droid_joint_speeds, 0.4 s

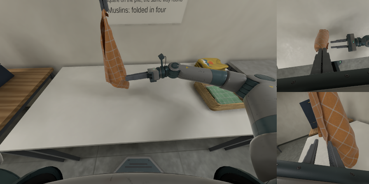R joints 76 41 -87 108 -27 26 -50, 553 58 219, -6 99 -16, 89 -2 -46, 31. L joints 141 15 -121 64 139 -101 43, 616 128 517, 0 0 -100, 5 -100 0, 1. Torso joints 654. Base. Head 0 49. Camera 134 -1 576, 66 0 -75, 0 -100 0

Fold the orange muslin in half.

[-0.08, -0.02, 0.08, -0.02, -0.11, 0.03, -0.21, 0.76, 0.00, 0.00, 0.00, 0.00, 0.00, 0.00, 0.00, 1.00, 0.000, 0.000, 0.000, 0.000, 0.00, 0.00]
